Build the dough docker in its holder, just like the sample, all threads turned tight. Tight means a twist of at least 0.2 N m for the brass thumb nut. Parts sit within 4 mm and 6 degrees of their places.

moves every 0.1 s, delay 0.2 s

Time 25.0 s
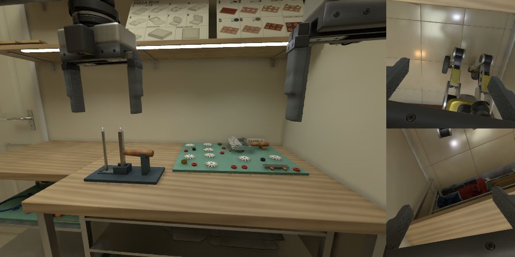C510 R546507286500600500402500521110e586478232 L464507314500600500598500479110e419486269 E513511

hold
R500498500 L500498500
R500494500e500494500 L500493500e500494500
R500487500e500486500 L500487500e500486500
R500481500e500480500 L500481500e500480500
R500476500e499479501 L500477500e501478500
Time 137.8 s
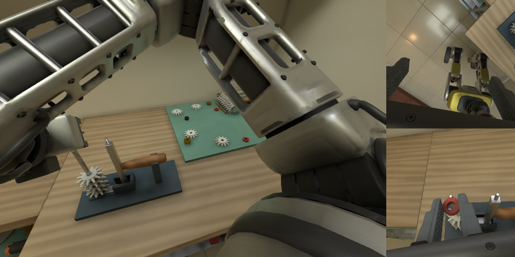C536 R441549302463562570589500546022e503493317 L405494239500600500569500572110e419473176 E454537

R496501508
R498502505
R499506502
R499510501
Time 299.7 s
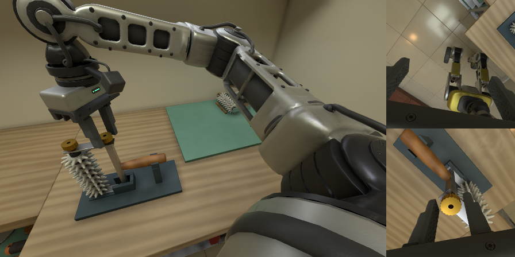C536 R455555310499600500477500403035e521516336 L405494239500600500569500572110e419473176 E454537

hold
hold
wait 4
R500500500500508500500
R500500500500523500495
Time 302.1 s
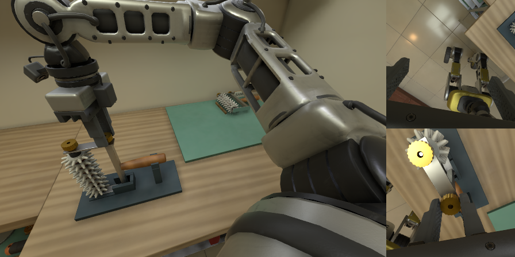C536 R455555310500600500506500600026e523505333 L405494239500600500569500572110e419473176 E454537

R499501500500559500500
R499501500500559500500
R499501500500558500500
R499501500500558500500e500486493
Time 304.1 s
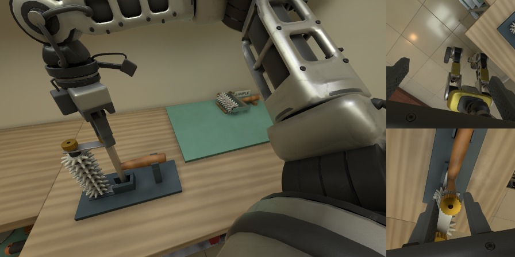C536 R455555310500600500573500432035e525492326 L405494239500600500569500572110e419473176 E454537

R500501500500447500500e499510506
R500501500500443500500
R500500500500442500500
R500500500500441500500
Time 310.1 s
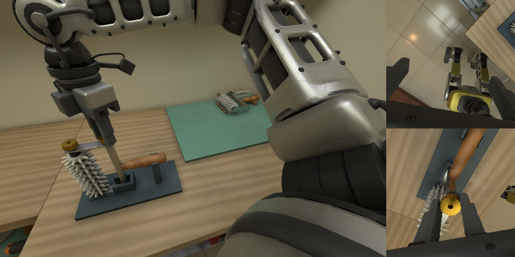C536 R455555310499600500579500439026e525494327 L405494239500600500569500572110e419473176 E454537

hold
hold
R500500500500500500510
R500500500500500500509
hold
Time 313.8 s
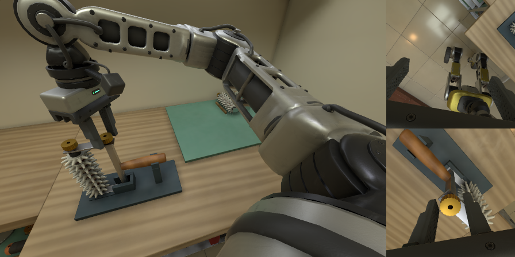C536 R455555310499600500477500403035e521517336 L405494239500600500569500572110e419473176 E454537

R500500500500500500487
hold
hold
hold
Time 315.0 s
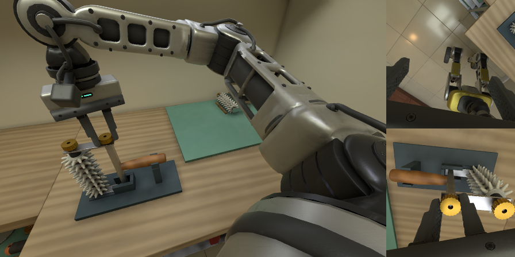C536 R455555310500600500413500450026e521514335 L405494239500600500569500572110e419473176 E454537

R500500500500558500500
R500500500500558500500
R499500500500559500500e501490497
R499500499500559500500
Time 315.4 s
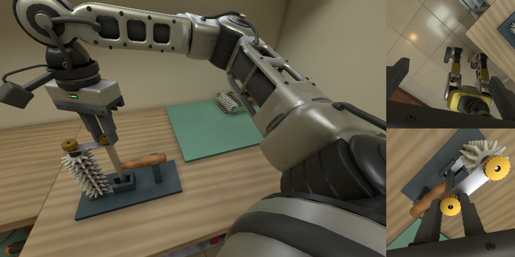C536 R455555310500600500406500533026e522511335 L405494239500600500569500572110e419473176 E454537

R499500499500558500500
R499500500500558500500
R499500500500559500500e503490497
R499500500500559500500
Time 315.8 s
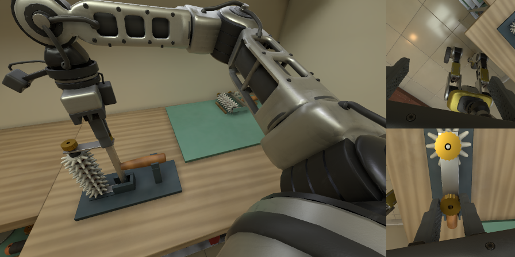C536 R455555310500600500463500593026e523508334 L405494239500600500569500572110e419473176 E454537

R499500500500559500500
R499500500500558500500
R499500500500558500500e503488495
R499500500500559500500
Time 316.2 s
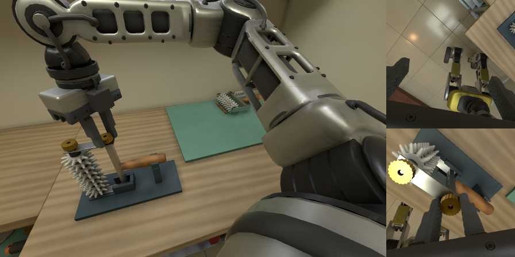C536 R455555310501600500547500588026e523504332 L405494239500600500569500572110e419473176 E454537

R499500500501559500500
R499500500501558500500
R500500499500558500500
R500500500500559500500e502487493
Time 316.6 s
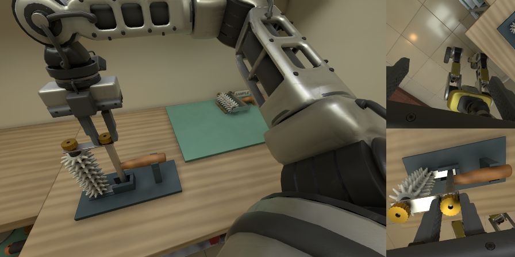C536 R455555310500600500597500523026e524499330 L405494239500600500569500572110e419473176 E454537

R500500500500554500500
R500500500500546500500
R500500500500532500500
R500500500500515500500
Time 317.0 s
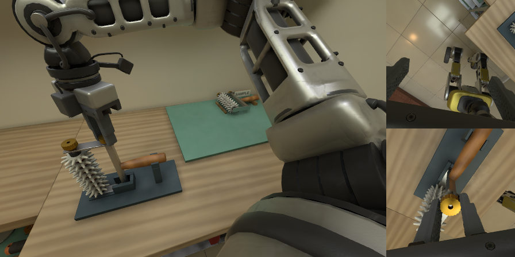C536 R455555310500600500584500445026e525494328 L405494239500600500569500572110e419473176 E454537

hold
hold
R500500500500500500510
R500500500500500500509
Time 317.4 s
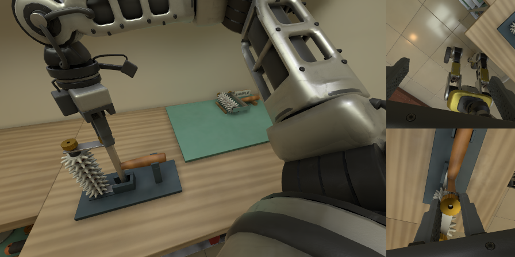C536 R455555310500600500571500429026e525493327 L405494239500600500569500572110e419473176 E454537

hold
hold
R500500500500497500500
R500500500500484500500
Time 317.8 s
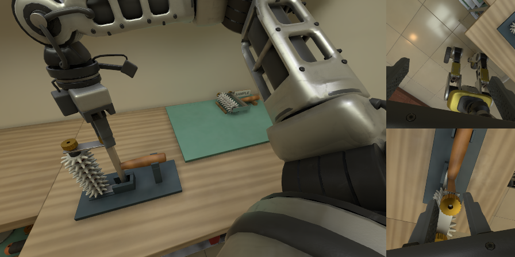C536 R455555310500600500571500429035e525493327 L405494239500600500569500572110e419473176 E454537

R500500500500469500500
R500500500500456500500
R500500500500447500500e499509505
R500500501500442500500
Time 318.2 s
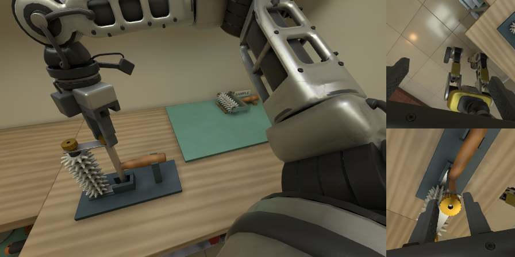C536 R455555310500600500589500454035e525494328 L405494239500600500569500572110e419473176 E454537

R500500500500441500500
R500500500500442500500
R500500500500442500500
R500500500500442500500e499508504
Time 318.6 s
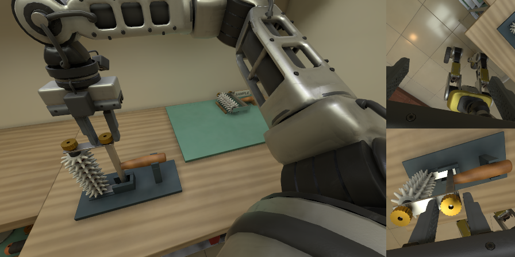C536 R455555310500600500594500535035e524499330 L405494239500600500569500572110e419473176 E454537

R500501500500441500500
R500500500500441501500
R500500500500442500500
R500500500500442500500e498507502
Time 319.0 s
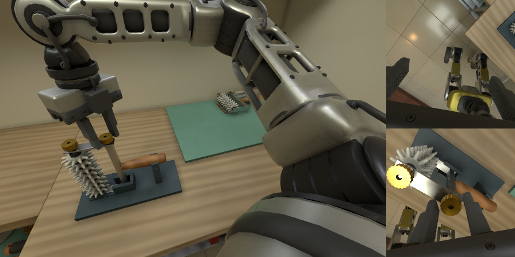C536 R455556310500600500534500594035e524503332 L405494239500600500569500572110e419473176 E454537

R500501500500441500500
R500500500500441500500
R500500500500442500500
R500500500500442500500
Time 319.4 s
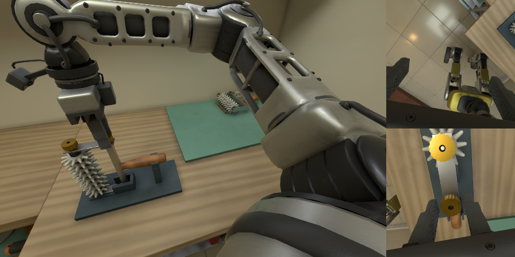C536 R455555310500600500451500587035e523507334 L405494239500600500569500572110e419473176 E454537

R500500500500442500500e499506502
R500500500500441500500
R500500500500441500500
R500500500500442500500
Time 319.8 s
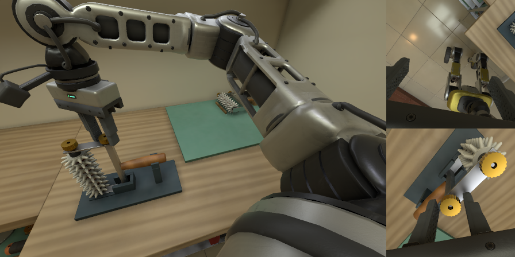C536 R455555310500600500402500521035e522511335 L405494239500600500569500572110e419473176 E454537

R500500500500442500500e498506501
R500500500500441500500
R500500500500443500500
R500501500500450500500
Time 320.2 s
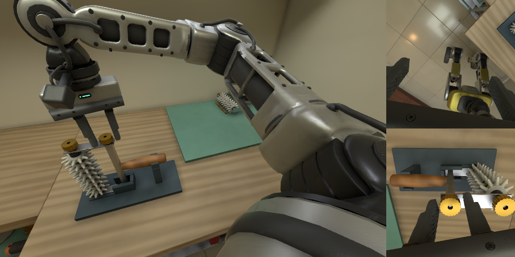C536 R455555310500600500420500440035e521514335 L405494239500600500569500572110e419473176 E454537

R500501500500460500500
R500500500500476500500e498499499
hold
hold
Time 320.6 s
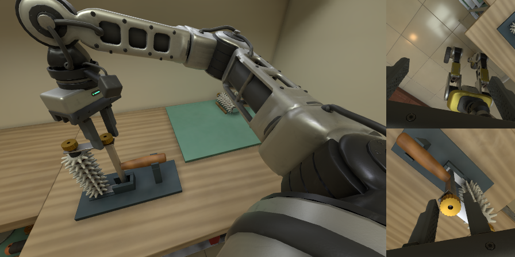C536 R455556310499600500475500403035e521517336 L405494239500600500569500572110e419473176 E454537

hold
R500500500500500500465
hold
hold
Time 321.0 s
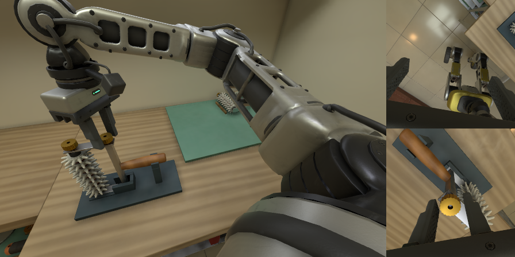C536 R455555310500600500478500403033e521517336 L405494239500600500569500572110e419473176 E454537

hold
R500500500500509500500
R500500500500524500500
R500500500500540500500
R500500500500552500500
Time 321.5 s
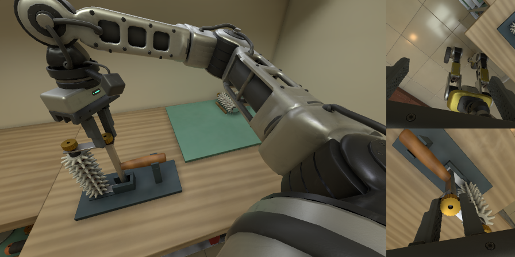C536 R455555310500600500473500404026e521517336 L405494239500600500569500572110e419473176 E454537

R500500500500558500500e501491498
R500500500500560499500
R500500500500561499500
R500500500500561500500
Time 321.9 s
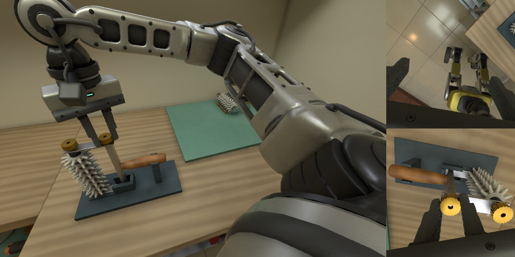C536 R455555310500600500418500443026e521514335 L405494239500600500569500572110e419473176 E454537

R500500500500561500500e503491498
R500500500500561500500
R499500499500561500500
R499500499500561500500
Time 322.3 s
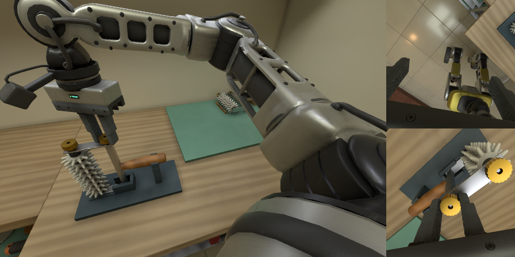C536 R455556310500600500404500529026e522511335 L405494239500600500569500572110e419473176 E454537

R499500500500560500500e501488496
R499500500500560500500
R499500500500561500500
R499500500500561500500
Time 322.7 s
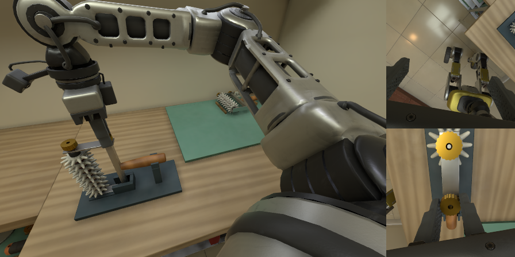C536 R455556310500600500462500592026e523507334 L405494239500600500569500572110e419473176 E454537

R499500500500561500500
R499500499500561500500e501488495
R499500500500557500500
R499500500500551500500
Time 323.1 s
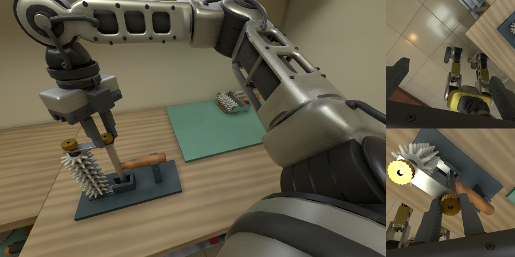C536 R455556310500600500548500588026e524504332 L405494239500600500569500572110e419473176 E454537

R499500500500543500500
R499500500500535500500
R500500500500527500500
R500500500500521500500
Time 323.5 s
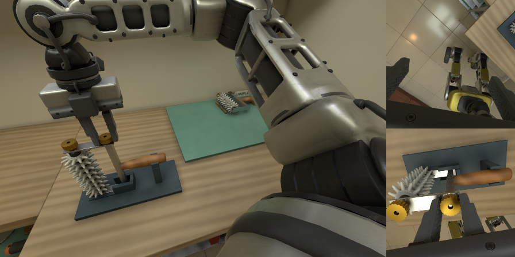C536 R455556310500600500595500532026e524500331 L405494239500600500569500572110e419473176 E454537

R500500500500514500500
hold
hold
R499500500500501500500
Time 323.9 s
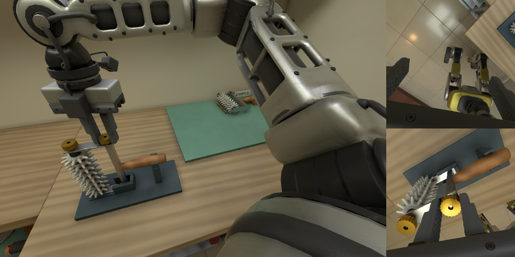C536 R455556310500600500600500502026e525498330 L405494239500600500569500572110e419473176 E454537

hold
R499500500500504500500
R500500500500511500500
R500500499500517500500e501494497
R499500500500522500500
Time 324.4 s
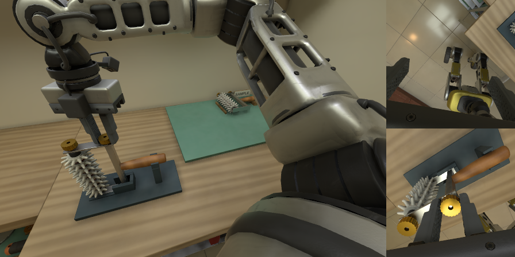C536 R455556310500600500600500499026e524498330 L405494239500600500569500572110e419473176 E454537

R499500500500524500500
R499500500500524500500
R500500500500523500500
R500500500500522500500
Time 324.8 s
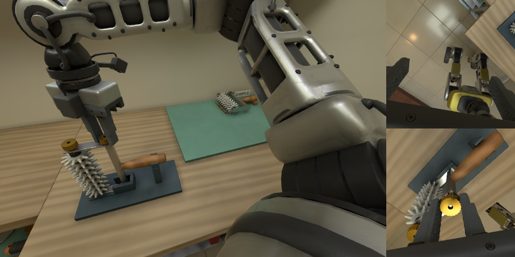C536 R455556310500600500595500470026e525496329 L405494239500600500569500572110e419473176 E454537

R500500500500521500500
R500500500500518500500
R500500500500514500500
R500500500500510500500
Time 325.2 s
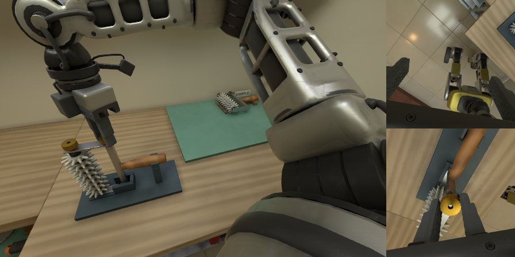C536 R455556310500600500581500442027e525494328 L405494239500600500569500572110e419473176 E454537

R500500500500506500500
R500500500500503500500
hold
hold
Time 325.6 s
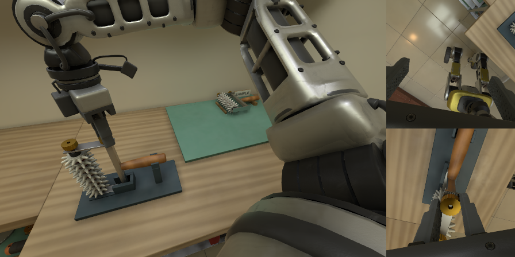C536 R455556310500600500571500430026e525494327 L405494239500600500569500572110e419473176 E454537

R500500500500503500500
R500500500500506500500
R500500500500507500500
R500500500500508500500
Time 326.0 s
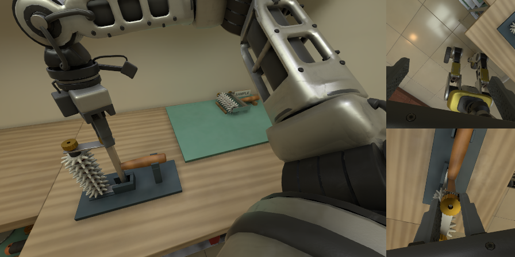C536 R455556310500600500570500428026e525494327 L405494239500600500569500572110e419473176 E454537

R500500500500508500500
R500500500500507500500
R500500500500507500500
R500500500500507500500
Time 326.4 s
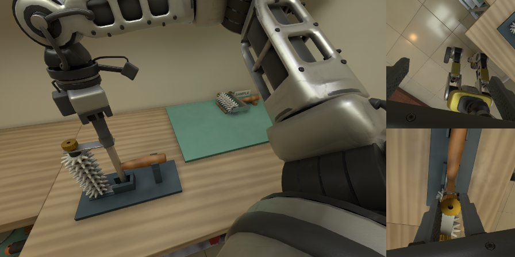C536 R455556310500600500561500421026e525493327 L405494239500600500569500572110e419473176 E454537

R500500500500508500500
R500500500500508500500
R500500500500498500500
hold
